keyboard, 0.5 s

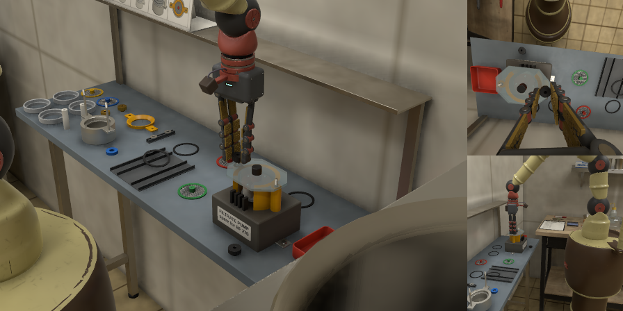R 9 593 1114, 1 100 0, -77 1 64, 24. Camera 748, 0 48 88, 100 0 0

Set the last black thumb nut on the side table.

> r6 q1 x3
